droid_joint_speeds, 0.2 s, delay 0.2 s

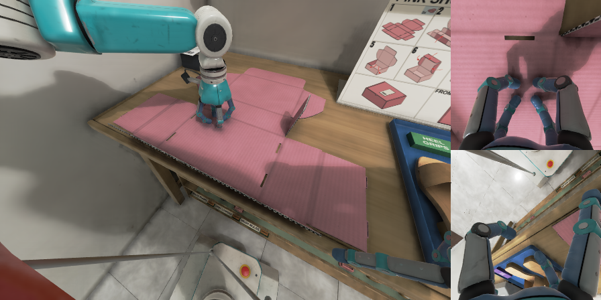R joints 57 42 -89 139 59 -100 117, 204 -198 81, -2 -24 -97, 99 -12 0, 43, tips 0 -28 111, 96 0 109, 0 28 111, -96 0 108. L joints 47 33 -58 84 55 -84 -89, 463 188 12, 2 1 -100, 78 62 2, 31, tips 0 23 120, 21 0 120, 0 -21 119, -21 0 120. Torso joints 479. Base. Head 22 51. Camera 144 29 307, 58 24 -78, 38 -93 0

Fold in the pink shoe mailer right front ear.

[-0.04, -0.18, -0.04, -0.22, -0.08, 0.03, -0.03, 0.66, 0.000, 0.000, 0.000, 0.000, 0.000, 0.000, 0.000, 0.000, 0.000, 0.000, 0.000, 0.000, 0.00, 0.00, 0.00, 0.00, 0.00, 0.00, 0.00, 0.65, 0.000, 0.000, 0.000, 0.000, 0.000, 0.000, 0.000, 0.000, 0.000, 0.000, 0.000, 0.000, 0.000, 0.000, 0.000, 0.00, 0.00, 0.00]
